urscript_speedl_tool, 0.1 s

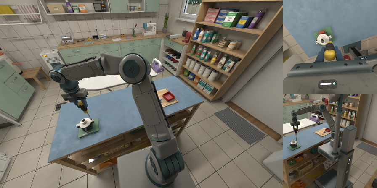R -364 457 368, -1 100 -2, 99 2 10, 31. Base. Head -18 44. Camera 707, 0 70 72, 100 0 0

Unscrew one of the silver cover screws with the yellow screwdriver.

speedl(in_tool([0.004, -0.004, -0.031, 0.00, 0.00, 0.00]), a=5)
rq_move(205)
set_base([0.000, 0.000, 0.00])
set_head([0.00, 0.00])
